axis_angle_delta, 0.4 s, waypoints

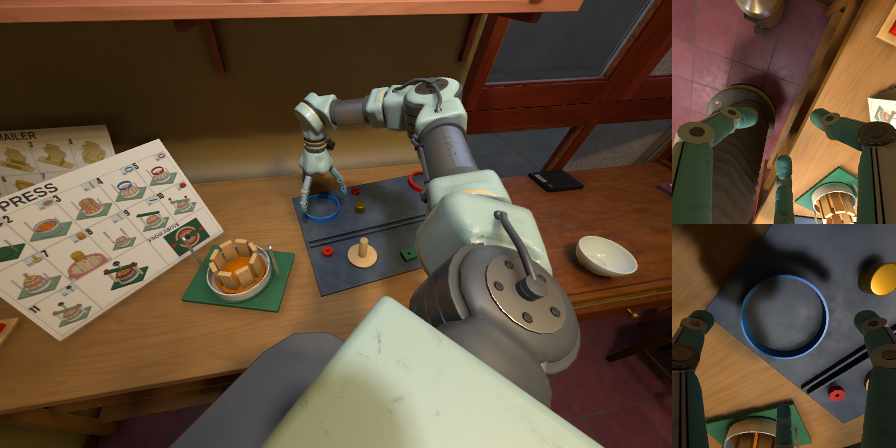R 516 -483 97, 0 1 -100, -96 26 0, 142, tips 0 -82 147, 71 41 146, -71 41 146. L 472 294 219, 0 0 -100, 98 18 0, 60, tips 0 38 147, 33 -19 147, -33 -19 146. Base. Head -49 46. Camera 79 -62 586, 45 -52 -72, -76 -65 0

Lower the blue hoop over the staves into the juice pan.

right position: 0.4 -1.5 -3.4; rotation: -0.61 -0.50 -0.61 0.7; thumb: 0.0 0.0 0.0; index: 0.0 0.0 0.0; middle: 0.1 0.0 0.0
left position: 0.0 0.0 0.0; gripper: 6.0; thumb: 0.0 0.0 0.0; index: 0.0 0.0 0.0; middle: 0.0 0.0 0.0
base: 0.0 0.0 0.0
